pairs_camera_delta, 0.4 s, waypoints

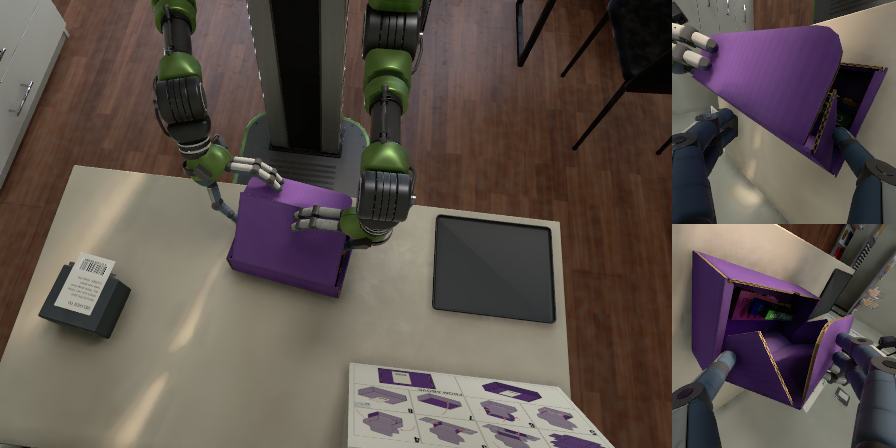R -160 -45 983, 71 59 39, 71 -55 -45, 108, tips 0 -63 146, 12 63 146, -12 62 147. L -24 19 952, -66 15 74, 72 39 57, 108, tips 0 63 146, 12 -62 146, -12 -62 147. Base. Camera 1034, 2 -39 -92

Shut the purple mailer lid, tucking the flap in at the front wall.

R: position x=-2 y=-2 z=+10 rotation rx=-2.1 ry=-2.7 rz=-1.1 grip=-2 thumb thumb_x=+0 thumb_y=+1 thumb_z=+0 index index_x=+0 index_y=-3 index_z=+0 middle middle_x=+0 middle_y=+0 middle_z=+0 | L: position x=+1 y=+2 z=+9 rotation rx=-1.9 ry=+5.7 rz=-1.4 grip=-1 thumb thumb_x=+0 thumb_y=-2 thumb_z=+0 index index_x=+0 index_y=-1 index_z=+0 middle middle_x=+0 middle_y=+0 middle_z=+0
